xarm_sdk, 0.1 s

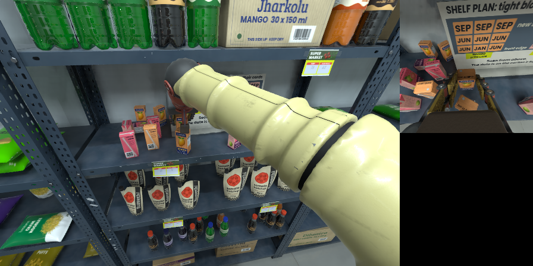R 610 149 120, 73 1 -69, 0 -100 -1, 45. Base. Head -10 32. Camera 62 177 396, 83 -15 -53, -17 -98 0
arm.set_servo_cartesian([610.5, 149.1, 119.9, -179.4, -46.6, -0.3])
arm.set_gripper_position(290)
base.move(0.0, 0.0, 0.0)
head.move(-10.0, 32.0)

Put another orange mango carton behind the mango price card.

arm.set_servo_cartesian([610.4, 150.5, 118.0, -179.5, -46.6, -0.3])
arm.set_gripper_position(230)
base.move(-0.2, 0.0, 0.0)
head.move(-10.1, 32.2)
